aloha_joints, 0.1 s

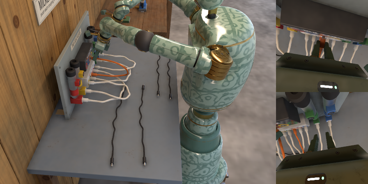R joints 120 44 -119 99 -116 72 -142, 580 -253 214, 42 -2 -91, -2 -100 1, 25. L joints 107 -14 -115 45 -105 77 -143, 627 -76 192, 41 -1 -91, -4 -100 0, 15. Torso joints 351. Base. Camera 339 1166 983, 3 -77 -64, -100 -5 1
[1.868, -0.239, -2.000, 0.788, -1.841, 1.340, -2.500, 0.14, 2.098, 0.772, -2.080, 1.726, -2.030, 1.264, -2.487, 0.23, 0.351, 0.000, 0.000, 0.000]

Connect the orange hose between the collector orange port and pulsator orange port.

[1.860, -0.249, -2.000, 0.759, -1.841, 1.334, -2.513, 0.00, 2.096, 0.771, -2.079, 1.722, -2.028, 1.262, -2.489, 0.23, 0.351, 0.000, 0.000, 0.000]
